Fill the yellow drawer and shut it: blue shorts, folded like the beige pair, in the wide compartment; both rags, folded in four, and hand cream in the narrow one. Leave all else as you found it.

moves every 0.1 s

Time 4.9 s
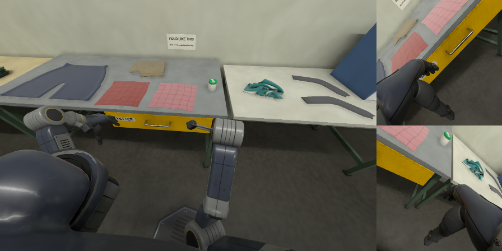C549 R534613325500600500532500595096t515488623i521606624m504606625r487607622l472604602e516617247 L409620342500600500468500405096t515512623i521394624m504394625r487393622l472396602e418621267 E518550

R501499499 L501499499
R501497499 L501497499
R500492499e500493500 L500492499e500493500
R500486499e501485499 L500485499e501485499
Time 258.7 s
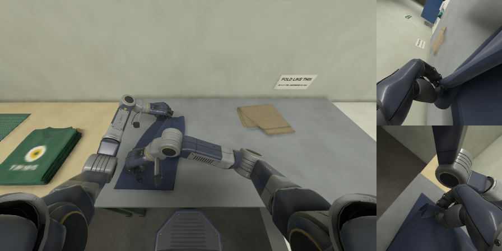C550 R454626298482598500402482500000t515543622i520558625m504556624r488553622l473554609e560610296 L473637382527588538404528504000t516456622i521441625m504441625r487445622l473443609e427609292 E500550

hold
hold
R501499499
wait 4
Le494495501
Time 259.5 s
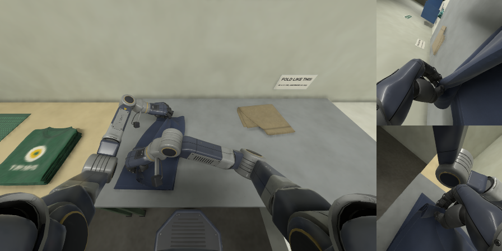C550 R454626297482598500402482500000t515543622i520558625m504556624r488552622l473554609e560610296 L473637382527588538404527504000t516456622i521441625m504441625r487445622l473443609e427609292 E500550

Le487492501
Le485490502
Le486489502
Le487488502
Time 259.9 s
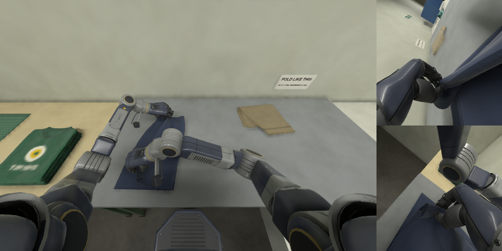C550 R454626297482598500402482500000t515543622i520558625m504556624r488552622l473554609e560610296 L473637382527588538404527504000t516456622i521441625m504441625r487445622l473443609e421605292 E500550

Le487488502
R498502499500500498500 L499500499
R493506499500500496500 L496502499501500499500
R487511499500499494500 L493505499501501498500
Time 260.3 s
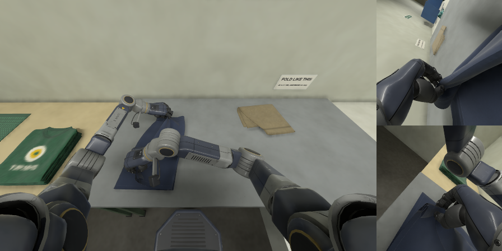C550 R453627298484599500401484500000t515543622i520558625m504556624r488552622l473554609e558609297 L472637382527588538404527504000t516456622i521441625m504441625r487445622l473443609e417603292 E500550

R483516499500499492500 L490508499501501497500
R481519499500499491500 L490510499501501497500
R481520499500499490500 L490512499501502498500
R483520499500499490500 L491512499501502498500
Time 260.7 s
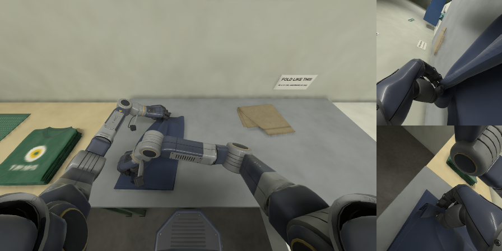C550 R445636298499600500400499498000t515543622i520558625m504556624r488552622l473554609e547604300 L468642382532586539405532507000t516456622i521441625m504441625r487445622l473443609e418604292 E500550

R484521499501499491500 L491512499501501497500
R486522499501498491500 L491513499502501497500
R486522499501498490500 L492513499502501498500
R487521499501498491500 L493514499502501498500
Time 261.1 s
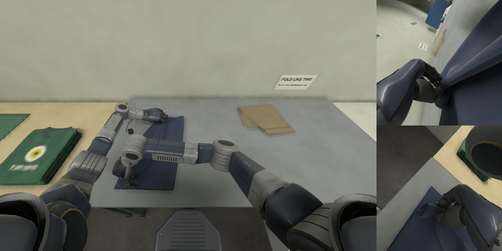C550 R439646298515599500401515496000t515543622i520558625m504556624r488552622l473554609e534600300 L464648382536584540407536509000t516456622i521441625m504441625r487445622l473443609e419604292 E500550

R489520499501499492500 L493514499503501498500
R492516499501499494500 L495511499
R495511498500499495500 L497508499501500500500
R498506499 L499504499501500500500
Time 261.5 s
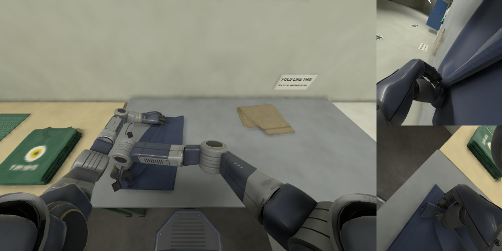C550 R436653298525597501403525494000t515543622i520558625m504556624r488552622l473554609e525597297 L461653383538582542408537511000t516456622i521441625m504441625r487445622l473443609e421604293 E500550

hold
hold
hold
hold
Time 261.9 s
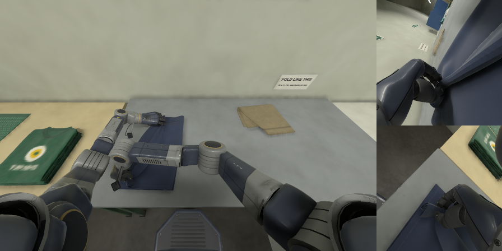C550 R435654298525597501403525494000t515543622i520558625m504556624r488552622l473554609e524597297 L461654383538582543408537511000t516456622i521441625m504441625r487445622l473443609e421604293 E500550

Rt503518492r500501500 Lt502483492m501506497
Rt501508496i500493497m500500499r500505500l499505500 Lt501493497i500507498m500502499r500496500l499496500
Rt500493501i500504500m500507501r500511500l500509500 Lt500509501i500497499m500496500r500491500l499490500
Rt500484502i501509500m500511501r500515500l500510500 Lt499517502i500492500m500493500r500489500l500491500
Rt500483502i500510500m500510501r500511500l500508500 Lt499518502i500491500m500493500r500491500l500492500
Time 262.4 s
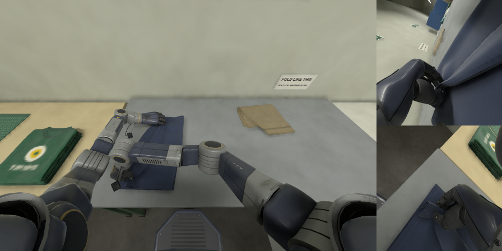C550 R435654298525597501403525494010t515537623i521561625m504562625r488562622l472562609e525597297 L461654383538582543408537511011t516464623i521438625m504437625r487437622l472435609e421604293 E500550

Rm500505500l500508500 Lt499512502i500494501l500495500
R501500499t500496500i500502500 Lt500504500
Lr500499500
Lt500499500i500501500
